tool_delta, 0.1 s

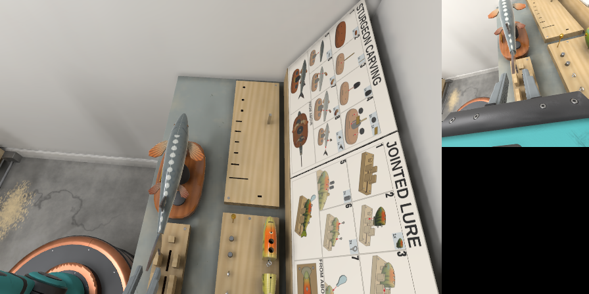R -169 631 57, 9 56 82, 99 0 -11, 28. Base. Camera 1645, -2 87 50, 100 3 0

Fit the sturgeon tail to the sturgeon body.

R505477462500500500500
